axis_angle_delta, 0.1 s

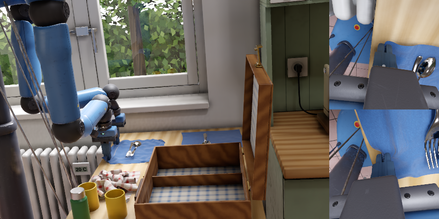R 264 37 13, -1 1 -100, 84 -54 -2, 2. L 355 181 13, -1 2 -100, 84 -54 -2, 2. Base. Camera -185 -1514 659, 41 87 -28, 89 -45 -10

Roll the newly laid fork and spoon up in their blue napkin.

right position: 0.3 -0.2 -0.3; rotation: -0.71 0.70 -0.12 0.2; gripper: 0.4
left position: 0.2 0.0 -0.3; rotation: -0.13 0.99 0.04 0.2; gripper: 0.3
base: 0.0 0.0 0.0
